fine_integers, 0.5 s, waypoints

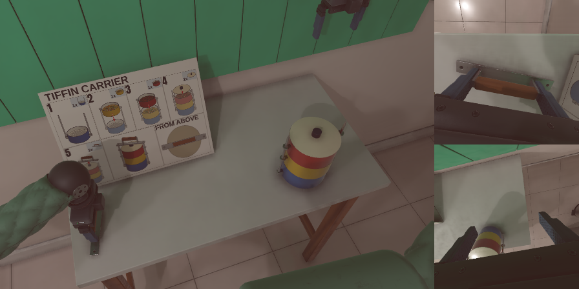R 731 -449 317, 0 0 -100, 0 -100 0, 110. L 550 313 26, 0 -1 -100, 97 -24 0, 98. Camera 67 155 918, 55 -21 -81, -35 -94 1
73097,-44864,31655,-31409,-11,33,11000,54994,31311,2560,24700,19314,-20,9761

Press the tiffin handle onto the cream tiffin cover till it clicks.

73100,-44857,31657,-31408,-9,17,11000,54981,30403,5842,24879,19100,-50,8761
